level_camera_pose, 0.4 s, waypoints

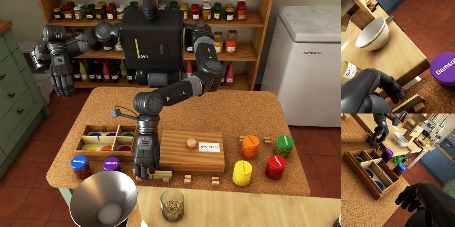R -410 593 837, 4 99 -13, 28 -14 -95, 60, tips 14 9 124, 21 84 125, 4 84 125, -13 85 122, -28 87 109. L -106 686 511, 1 100 4, 9 -4 100, 19, tips 15 -30 125, 23 -64 125, 7 -64 125, -10 -40 66, -21 -39 60. Base. Camera 1590, -2 66 75, 100 3 0
R398648459504599487528486405060t500500500i500500500m500500500r500500500l500500500 L473671378501600504509496600019t500500500i500500500m500500500r500500500l500500500 B500500500

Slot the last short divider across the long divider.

Rr500499500 L473673378501600504509496600019
